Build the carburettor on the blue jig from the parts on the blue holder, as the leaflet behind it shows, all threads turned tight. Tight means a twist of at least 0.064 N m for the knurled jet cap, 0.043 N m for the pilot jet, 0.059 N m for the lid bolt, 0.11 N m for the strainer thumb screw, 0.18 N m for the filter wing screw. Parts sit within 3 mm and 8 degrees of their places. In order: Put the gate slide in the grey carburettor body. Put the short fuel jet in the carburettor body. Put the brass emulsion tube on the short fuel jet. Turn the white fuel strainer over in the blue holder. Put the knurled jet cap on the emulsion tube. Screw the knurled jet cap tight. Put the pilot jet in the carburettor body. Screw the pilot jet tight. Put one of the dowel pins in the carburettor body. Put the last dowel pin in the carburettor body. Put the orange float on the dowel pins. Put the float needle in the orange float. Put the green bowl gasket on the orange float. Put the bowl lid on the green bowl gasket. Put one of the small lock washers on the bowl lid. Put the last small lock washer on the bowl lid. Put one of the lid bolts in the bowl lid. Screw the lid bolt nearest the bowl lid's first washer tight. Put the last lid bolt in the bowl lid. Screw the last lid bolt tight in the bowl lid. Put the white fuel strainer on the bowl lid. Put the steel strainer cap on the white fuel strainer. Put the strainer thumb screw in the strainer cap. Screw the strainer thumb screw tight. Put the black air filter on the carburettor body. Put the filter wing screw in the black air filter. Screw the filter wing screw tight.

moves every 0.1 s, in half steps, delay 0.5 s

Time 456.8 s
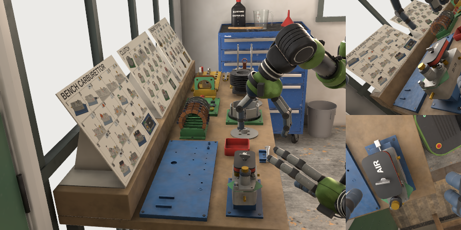C522 R555602479500600500590500457099t500441646i512558647m488557647e632581522 L560610435444494583551576540126t500575645i512426647m488426647e654579425

hold
hold
hold
hold
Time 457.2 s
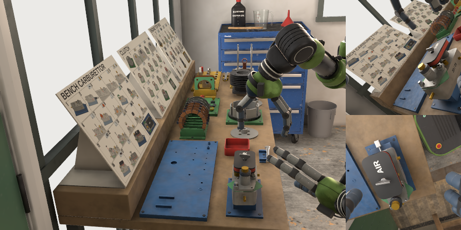C522 R555602479500600500590500457100t500441646i512558647m488557647e632581522 L560610435444494583551576540126t500575645i512426647m488426647e654579425

hold
hold
hold
hold
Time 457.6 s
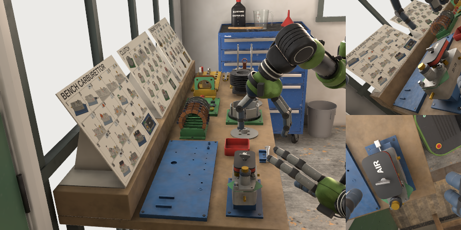C522 R555602479500600500590500457100t500441646i512558647m488557647e632581522 L560610435444494583551576540126t500575645i512426647m488426647e654579425

done
